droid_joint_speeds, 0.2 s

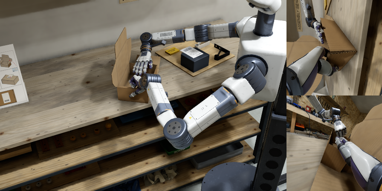R joints 62 27 -64 43 130 -86 -84, 592 -130 20, -26 44 -86, 1 89 46, 28, tips 51 105 74, 27 143 97, 4 153 102, -18 145 97, -40 122 86. L joints 52 39 -63 104 44 -48 -32, 610 83 48, 65 11 -76, -16 99 0, 11, tips 15 -34 125, 24 -61 125, 7 -60 125, -11 -41 61, -21 -39 59. Torso joints 693. Base. Camera 72 1402 1121, 27 -75 -61, -95 -32 -3

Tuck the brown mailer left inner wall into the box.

[-0.01, 0.01, 0.00, 0.03, 0.00, 0.01, 0.01, 0.71, 0.000, 0.000, 0.000, 0.000, 0.000, 0.000, 0.000, 0.000, 0.000, 0.000, 0.000, 0.000, 0.000, 0.000, 0.000, 0.03, 0.01, 0.00, 0.02, 0.05, -0.02, -0.04, 1.00, 0.010, -0.088, -0.056, -0.005, 0.047, -0.023, -0.002, 0.042, -0.024, -0.001, -0.005, -0.021, 0.001, 0.002, -0.005, 0.001, 0.000, 0.000, 0.00]
